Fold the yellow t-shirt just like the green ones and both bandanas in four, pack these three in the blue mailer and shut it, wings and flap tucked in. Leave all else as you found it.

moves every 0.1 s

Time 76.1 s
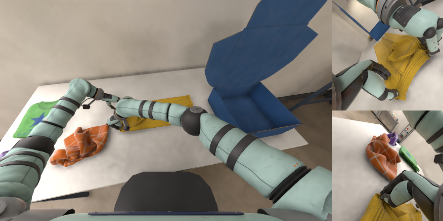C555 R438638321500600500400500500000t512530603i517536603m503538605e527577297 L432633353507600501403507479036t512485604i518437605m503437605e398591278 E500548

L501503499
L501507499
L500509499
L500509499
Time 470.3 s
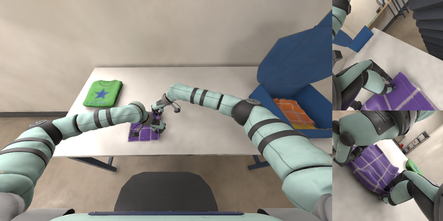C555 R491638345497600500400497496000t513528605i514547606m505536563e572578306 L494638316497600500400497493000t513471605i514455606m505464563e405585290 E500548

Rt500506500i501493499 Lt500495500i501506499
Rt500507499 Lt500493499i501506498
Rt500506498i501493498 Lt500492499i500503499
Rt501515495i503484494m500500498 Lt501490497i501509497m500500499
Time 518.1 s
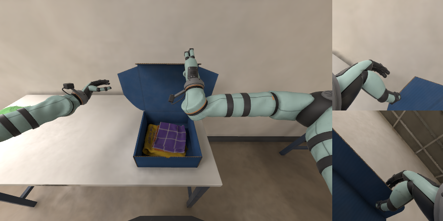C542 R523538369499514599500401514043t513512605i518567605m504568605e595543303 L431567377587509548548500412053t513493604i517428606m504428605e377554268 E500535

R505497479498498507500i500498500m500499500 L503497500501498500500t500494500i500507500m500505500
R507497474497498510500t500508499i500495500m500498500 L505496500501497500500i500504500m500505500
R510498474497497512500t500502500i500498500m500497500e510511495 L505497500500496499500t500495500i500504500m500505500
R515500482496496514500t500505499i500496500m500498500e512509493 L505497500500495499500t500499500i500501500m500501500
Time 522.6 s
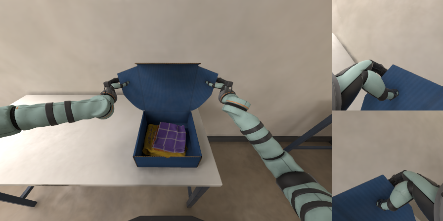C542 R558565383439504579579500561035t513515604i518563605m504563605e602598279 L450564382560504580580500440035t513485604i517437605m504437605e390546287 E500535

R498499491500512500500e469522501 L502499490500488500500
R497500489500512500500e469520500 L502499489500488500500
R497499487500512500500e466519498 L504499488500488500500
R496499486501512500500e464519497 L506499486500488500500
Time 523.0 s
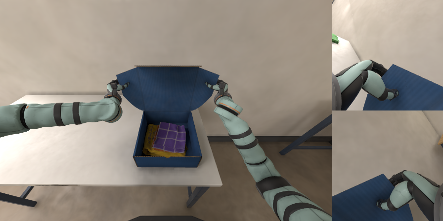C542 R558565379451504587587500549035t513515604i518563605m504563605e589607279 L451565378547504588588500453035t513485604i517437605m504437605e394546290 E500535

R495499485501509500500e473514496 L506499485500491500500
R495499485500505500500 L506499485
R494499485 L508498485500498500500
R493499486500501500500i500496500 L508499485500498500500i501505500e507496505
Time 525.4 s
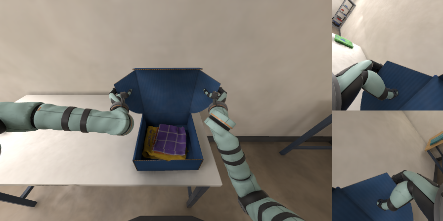C542 R552565364463504593593500537034t513516604i518562606m504563605e576617272 L458566363533504594594499467035t512484604i518435605m504437605e400543295 E500535

R490499491e497502499 L511498491i499507500
R491499492 L511498493
R491498493i500498499 L511498493
R491498494 L509498494
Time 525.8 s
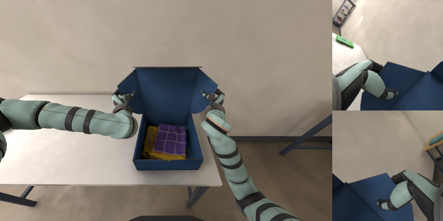C542 R549565361463504593593500537033t513516604i517560606m504563605e574617271 L461565360533504594594499467033t512484604i517439605m504437605e404542298 E500535

R493499496i500499499 L507498496i500502499
R496499497i500499500 L505498497i500502499
Li500502499
Ri500498500 L502498499i500502500
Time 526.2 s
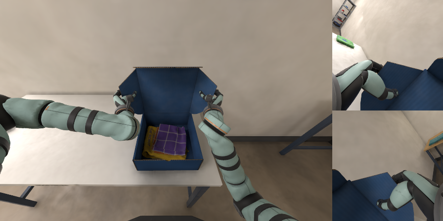C542 R547565360464504593593500536035t512516604i518563605m504564605e572618271 L463565359533504594594500467035t512484604i517438605m504436605e405542298 E500535

R499498499i500498500 Li500502500
hold
R497498498501499500500m499499500 L503498498i501502500
R495498498 L505497497500501500500m499501500
R491498497500498500500 L508497495500502500500i500502500
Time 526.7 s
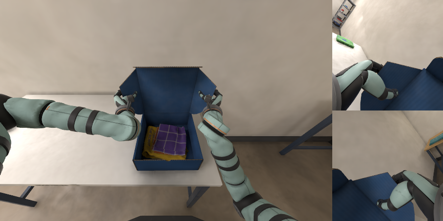C542 R545565359463504593593500537035t512516604i518563606m503564605e572618271 L464565358534504594594499466035t512484604i518437605m503436605e405542298 E500535

R488498495500497500500m500498500 L511497494501503500500i500502500
R487498494500496500500 L513497494501504500500e508498504
R487499494500495500500m501497500 L513498494500504501500
R487499495500495500500 L513498495500504501500m501502500
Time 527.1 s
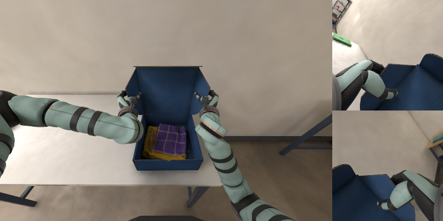C542 R540565357458504591591500542035t513516604i518563606m503564605e570618270 L469565356538504592592500462036t512484604i518436606m503436605e408540300 E500535

R487499495500495500500e501499501 L513498495500504500500
R486499495500496500500e502499501 L514499495500505500500i500503499
R487499495501496500500e500499500 L513499496501505500500m500502500
R490499496501496500500 L510499497501503500500
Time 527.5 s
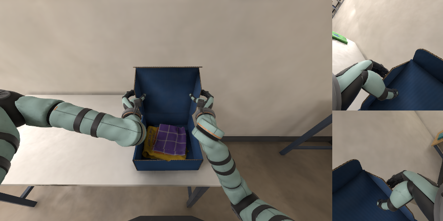C542 R535565356453503588589500547035t513516604i518563606m504563606e570619270 L474565355543504590590500457035t512484604i518437605m504436606e410541301 E500535

R493499497500497500500 L508499497500502500500
hold
Ri500497499 L502498498i499502500
Lm500502499
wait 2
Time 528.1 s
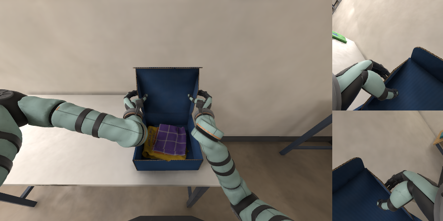C542 R533566355451504587587500549034t513516604i518563605m504563606e569619270 L476566354545504589590500455035t512484604i517437605m503437605e411542301 E500535

R500500496m500498499 L501500495
R500502492i500498500 L501502491500501500500
R500504488499499499500 L502504488
R500506485 L502505485499501501500i501503500
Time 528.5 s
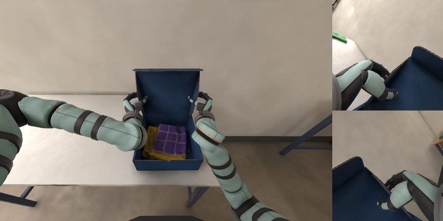C542 R533567352451504587587500549034t513516604i518563605m504563605e570620267 L476567351545504589589500455035t512484604i517437605m503437605e411542302 E500535

R500508483 L502507483
R500510482499500499500e506507485 L502510482499501501500
R500512482498499499500i500498500e507506485 L502511482
R501512483498499499500m499499500e506506483 L501511483498500501500
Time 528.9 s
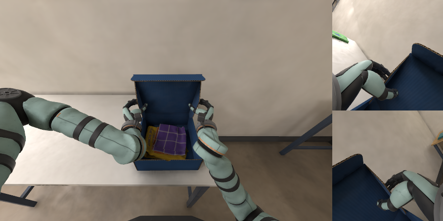C542 R533572345450506587587500550034t512516604i518563605m504562605e572623260 L477572344546506588589500454034t512484604i518437606m503438605e413541303 E500535

R501512483498499499500i500498500m499500500e507505483 L501512483498501501500m501500500
R500513484 L501512483498501501500i499502499m500499500
R500512485499499499500 L500512484e511496505
R501511487498499499500m501501500 L500511487499501501500e511497504
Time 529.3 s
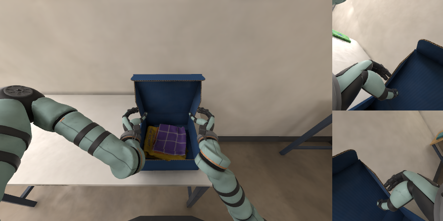C542 R534578338449509586586500551034t512516604i518563605m503562605e575625252 L476578338547509588588500453034t512484604i518438605m504437605e418540305 E500535

R501509490 L501509489
R501507493499499500500i500501500 L500507492499500500500i500499500
R500503496 L500503495499500500500i500498501
R500500498
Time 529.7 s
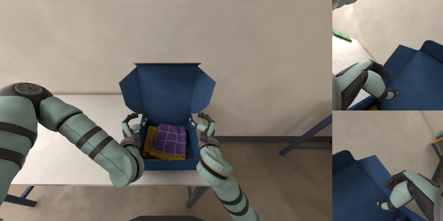C542 R534581335448511585586500552034t512516604i518562605m504563605e576626248 L476581335548510587588500452034t512484604i518438605m503437605e421539306 E500535

Ri500501500
hold
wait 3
L501499498
hold
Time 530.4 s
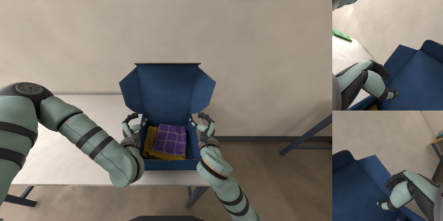C542 R534582335448511585586500552035t512516604i518563605m504563605e577626248 L477581335548510587588500452035t512484604i518437606m503437605e421539306 E500535

hold
R508496499501497500500t500497500i500503500m500503500 L492496499500503500500t501502500i500498500m500498500
R517494500501493500500t500491500i500508500m500508500 L483493500501506500500t501508500i500493500m500492500
R518493501501492500500t500486500i500513500m500513500e534491500 L480493500501508499500t500513500i500487500m500487500
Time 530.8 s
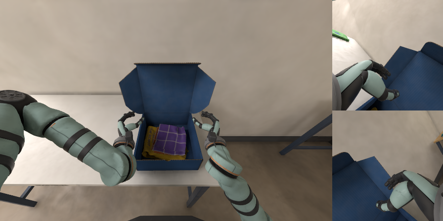C542 R538580335443510581582500558045t512511604i518568605m504569605e582625247 L472579335553510584585500447044t513489605i518432606m503432605e412542302 E500535

R518492501501493501500t500483500i500516500m500516500e533489501 L481493500501508499500t500517500i500484500m500484500
R518492502501493501500t500485500i500512500m500514500e531488499 L485495499501509499500t500516500i500485500m500485500e483474485
R520492503501492501500i500509500m500509500e536483498 L483494501502510499500e513433493
R528490507501488501500 L472487507502511499500e497435477
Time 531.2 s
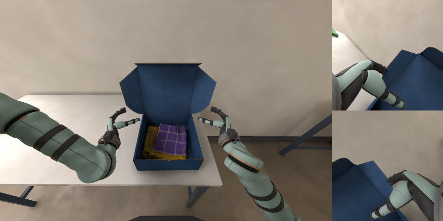C542 R547577337433508573574500568078t512494604i518585606m504584605e598619247 L464577336565507575576500434079t513506604i518415606m503416605e405529295 E500535

R534488510501484501500 L466483510501514499500e458470451
R531485512502483501500 L467485509501516498500e442497440
R525483515502484502500 L467485512501517498500e451507440
R524484522501484502500 L469485519501517499500e464510449
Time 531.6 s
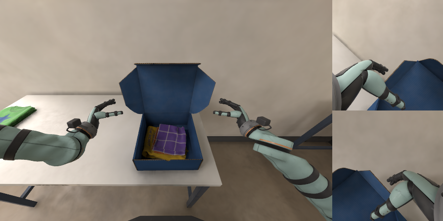C542 R559571344416505554554500584079t512493604i518585606m504585605e623599246 L451571341582503558558499418080t513507604i518415606m503415605e385523272 E500535

R524484529501484502500 L472484527501517499500e477512464
R523484534501484502500 L476483534501517499500e488510482
R519486538501484502500 L479485537501516499500
R515487538501485502500 L485487538502515499500
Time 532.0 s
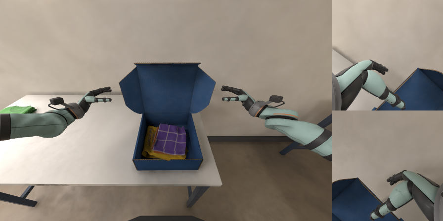C542 R567565359405501531531500595079t512493604i518585606m504585605e634567255 L441564355593501536536499407080t513507604i518415606m503415605e378527263 E500535

R511489536501487501500e491445540 L492489537502514499500
R502492535500489500500 L501491536501512499500
R491496533499491499500 L509492534500509500500
R485497530500493499500 L515494531500507500500
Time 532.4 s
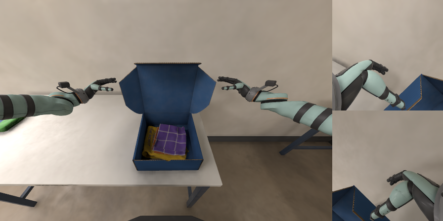C542 R567561373401499515515500599079t512493604i518585606m504585605e628551272 L442562371598500520520499402080t513507604i518415606m503415605e385528276 E500535

R482498526500494499500 L518495527501506500500
R481498521499495499500 L517496522501505500500
R484499514499496499500 L514496515501504500500
R491499506 L508497506
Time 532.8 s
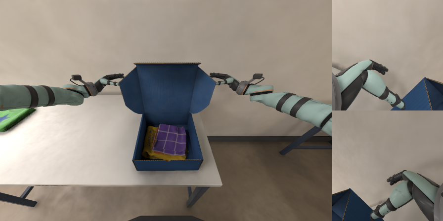C542 R561561382400500508508500600079t512493604i518585606m504585605e620551284 L448561379599501512512500401080t513507604i518415606m503415605e394529286 E500535

hold
hold
hold
R496499498501499500500 L504498499500501499500
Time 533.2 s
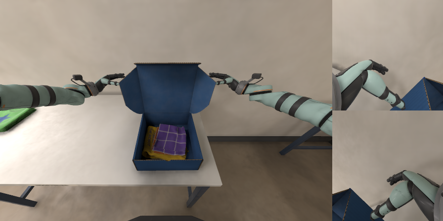C542 R560561382400500508508500600079t512493604i518585606m504585605e619551285 L448561379599500513513500401080t513507604i518415606m503415605e394530287 E500535

R492499498501498500500 L508499498500502499500
R489499497500497500500 L510499497500503500500
R487499495500496500500 L512499495500504500500
R486498493500496500500 L514498493501505500500
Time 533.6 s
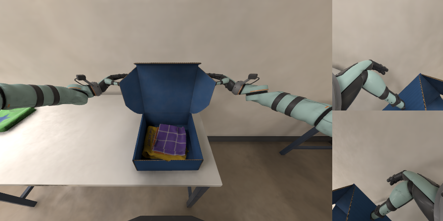C542 R555562380400500503503500600079t512493604i518585606m504585605e618551286 L453561378600500507507500400080t513507604i518415606m503415605e395530288 E500535

R485498492500495500500 L516498492501505500500e508498506
R485498491500494500500 L516498492500506500500
R485499490501494500500 L515498491500506500500
R484499490501494500500 L516499491500506501500
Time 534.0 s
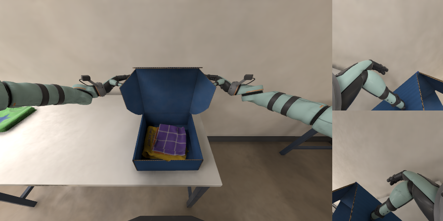C542 R549562377400500495495499600079t512493604i518585606m504585605e617551287 L459561375600500500500500400080t513507604i518415606m503415605e397529290 E500535

R484498491500494500500 L516499492501506500500
R484498492500495500500 L516499493501505500500
R483498493501495500500 L517498493501505500500t500499500
R484498494502495500500t501501500 L516498494501505500500
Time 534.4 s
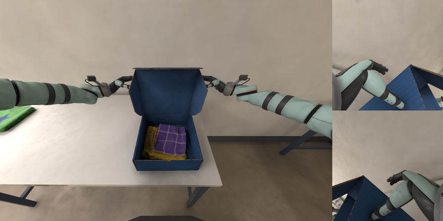C542 R541562374401500486486498599080t512493604i518585606m504585605e615551289 L467561372600500490490502401080t512507604i518415606m503415605e400529292 E500535

R486499495502496500500t502501501 L514499495501503500500
R488499495501498500500 L512499496501502500500
R490498496501499500500 L509499496501502500500
L505498497
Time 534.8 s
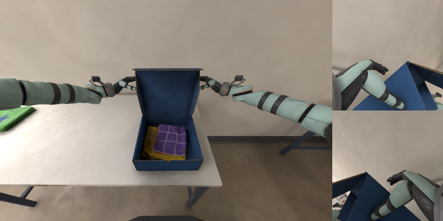C542 R537562372402500482482497598080t512492604i518585606m504585605e613552290 L471562371599500486486503401080t512507604i518415606m503415605e402530293 E500535

R498498498500500500500t502502501 Lt501498501
Rt502503501
hold
R499498498
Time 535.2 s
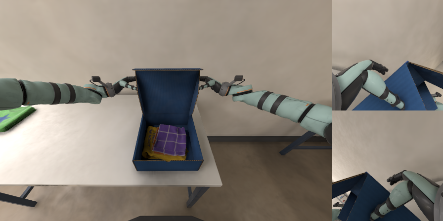C542 R537562372402500482482497598080t512493604i518585606m504585605e613552291 L472562371599500486486503401080t512507604i518415606m503415605e402530293 E500535

R499499496501500500500t502503501 L501499496502500500500
R499499492503500500500 L501500492503500500500
R498501489504500500500 L501501489504500500500
R498502486505500500500 L501502487505500500500
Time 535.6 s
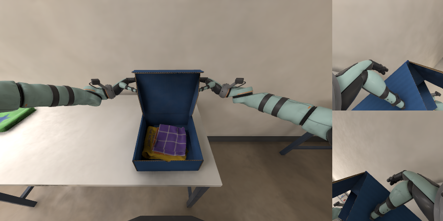C542 R537562370402501481481493598079t513493604i518585606m504585605e615553289 L472562368599501485485507401079t513506605i518415606m503415605e400530292 E500535

R499503484506499500500 L501503485506500500500
R499504484507499500500 L501504483508501501500
R499506484508499500500 L501506483509501501500
R499508484509499500500t500502500 L501508484508501500500e496508499
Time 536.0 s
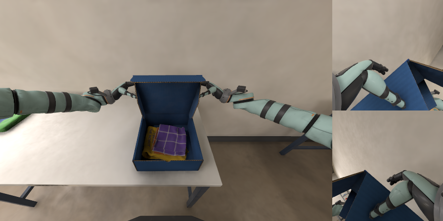C542 R537565363402504479479481596078t515494605i518585606m504585605e618557286 L472565361599504484484519403079t514506605i518415606m503415605e396533290 E500535

R499509484509499500500 L501509485508501500500t498499500e497507499
R499509485509499500500t498501500 L501509485509501500500
R499508486509499500500t497500500 L501508486509501500500
R499507487508499500500 L501507487508501500500t498499500
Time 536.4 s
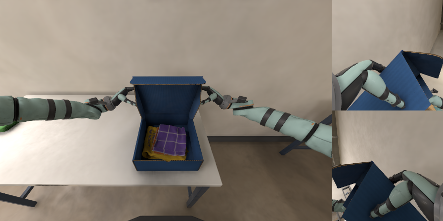C542 R537570356403507479478469592078t514495605i518585606m504585605e620563283 L473569355598506483482531407079t513506605i518415606m503415605e394536289 E500535

R499506489506500500500t497499500 L500505489506501500500
R499505491504500500500 L500504492505501501500t498500500
L501502495
R499500498501500500500
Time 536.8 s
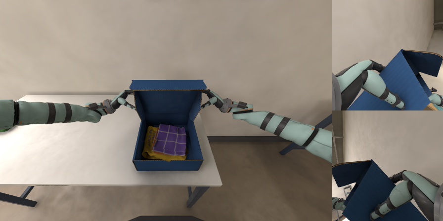C542 R537572354403508479477464590079t512493604i518585606m504585605e621565281 L473571353598508482481536409079t513507604i518415605m503415605e393538289 E500535

hold
Li500500499
Li500501499
R500500496502500500500 L500501496502499500500i500500499
R500503492505500500500 L500503492505499500500i500499498
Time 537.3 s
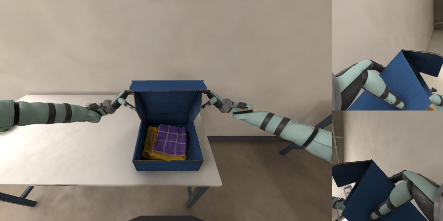C542 R536572354403508479477463590080t512493604i518585606m504585605e621566281 L473572352598508482481537409079t512507604i518416606m503415605e393539288 E500535

R500506489507500501500 L500506488507500499500
R500509486509500501500 L500509486509500499500
R500512484511500500500t500502500 L500512484511500500500i500499500
R500513483512500500500 L500513483512500501500
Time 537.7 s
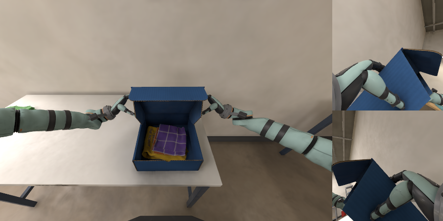C542 R537576349403510480477453585080t512493604i518586605m504585605e622571277 L473576347598510484481547414079t512507604i518415604m503415605e391544287 E500535

R500515483513499500500i499499500 L501514483512501501500i500500501
R500516483513499500500 L501516484513501501500t500499500
R499517485512499500500 L501517485513501500500
R500517486512499499500 L500517485512501501500
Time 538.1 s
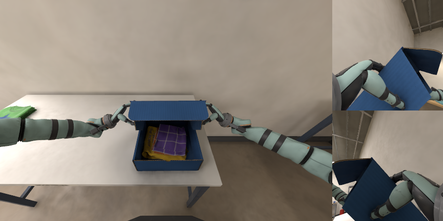C542 R537584341403515481476436573079t513494604i517585605m504585605e622579274 L473584340598515486480564426080t513507604i518414605m503415605e389550286 E500535

R500517487513499499500 L500517486512501501500
R500517487513499499500 L500518487513502501500
R501517489512498499500 L499517489512502501500e504513503
R501516491510498499500 L499516491510501501500i500501501
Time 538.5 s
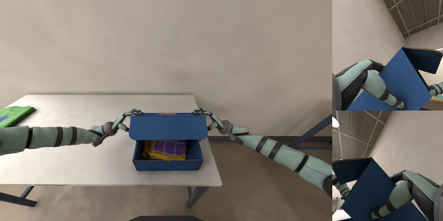C542 R537591337403519483474425561079t513494604i517585605m504585605e621584271 L473591335597519487477575438080t513507604i518414605m503414605e390557286 E500535

R501513492508499500500 L500513493509500501500t499498501
R501509494507500500500t498502500 L499509494507500501500
R500505497 L500505496
Rt499503500 L500501498501500500500
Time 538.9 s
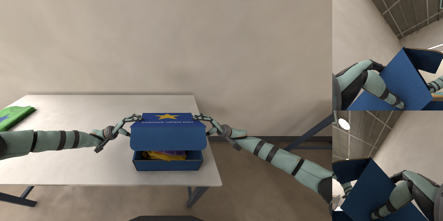C542 R538597334404522485473418551079t513494604i517585605m504585605e620587270 L472597332597522488475582448081t513507604i518414605m503414605e390560286 E500535

Li500502500
R499498499501500500500t499504501
Li500502500
R500498499t499506502i500498500m500498500
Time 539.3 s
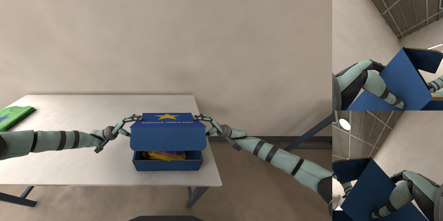C542 R538597334404522485473418551078t513495604i517585605m504585605e619587270 L472597332597522489475582448080t513507604i518415605m503414605e390560286 E500535

R503498499t500507501i501495500m500495500 L500498499500501502500
R506496500500501499500t500506500i501500500m500495500 L499497499500503505500
R511494500500502499500t500503500m499500500 L498496499500505508500
R516493500501503499500t500503500m500501500 L498494499500507511500i500502501
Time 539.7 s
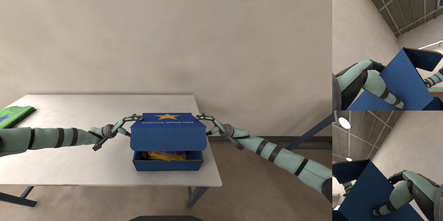C542 R541596334404523486473418551070t512500605i518584605m503582605e621586269 L472597332594529484467580449080t512507604i518415605m503414605e390557286 E500535

R518492499501505499500t500504500m500502500 L497495500501508512500
R518491497501507498500 L497497500502508512500
R516491495502508497500t500503500 L497498499502507513500t500501500
R513491495502509497500t500504500 L497498499503507513500
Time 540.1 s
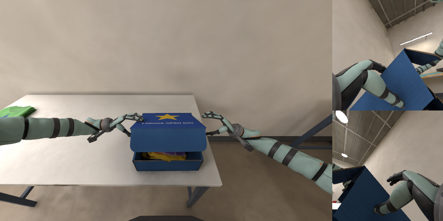C542 R548593334404527496475418552068t513504605i518585605m503583605e626582263 L470596332585546475447572455079t512505605i518415605m503414605e391549287 E500535

R510491494502511496500 L498499499503507511500
R507491494502512496500t500504500 L499501498502505509500
R504492494502511497500t500503500 L499500498502504507500
R502494495502508497500t500503500 L499500498502503505500
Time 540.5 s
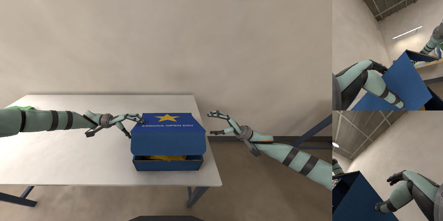C542 R552590333406532513480418554064t513508605i518585605m503583605e631579254 L469597332575558470434566463079t512506604i518415605m503414605e392544289 E500535

R501496497501504498500t500503500 L500500499
Rt500503500
Rt500503500
Rt500503500
Rt500503500
